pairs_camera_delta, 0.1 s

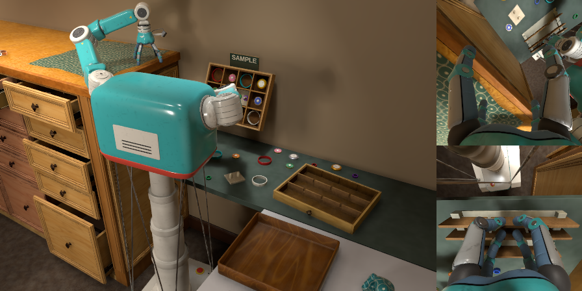R -222 67 1840, 2 87 50, -20 -48 85, 21, tips 0 -17 123, 17 0 124, 0 17 123, -17 0 123. L -330 -407 1838, 2 87 50, 90 20 -38, 126, tips 0 73 123, 73 0 123, 0 -73 123, -73 0 123. Base. Camera 1021, -2 -87 -50

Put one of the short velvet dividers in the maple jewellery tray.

R: position x=+0 y=+10 z=+6 thumb thumb_x=+0 thumb_y=+0 thumb_z=+0 index index_x=+0 index_y=+0 index_z=-1 middle middle_x=+0 middle_y=+0 middle_z=+0 ring ring_x=+0 ring_y=+0 ring_z=+0 | L: position x=+0 y=+0 z=+0 | base forward=+0 left=+0 turn_left=+0.0
